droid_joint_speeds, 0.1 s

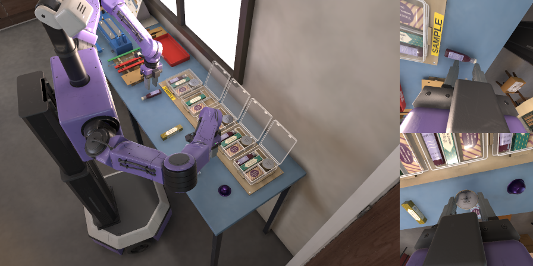R joints 116 52 50 116 -61 -79 67, 448 -219 84, -1 -1 -100, 21 -98 1, 52. L joints 138 58 29 136 -54 -76 13, 320 226 95, -17 -3 -99, -91 -37 17, 34. Torso joints 740. Base. Camera 164 -866 1186, 20 55 -81, 93 -36 -1

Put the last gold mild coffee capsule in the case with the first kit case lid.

[-0.14, -0.80, 0.16, -0.53, 0.28, 0.13, 0.13, 0.51, -0.19, 0.12, 0.09, 0.03, 0.01, -0.16, -1.24, 0.63, 0.001, 0.000, 0.000, 0.00]
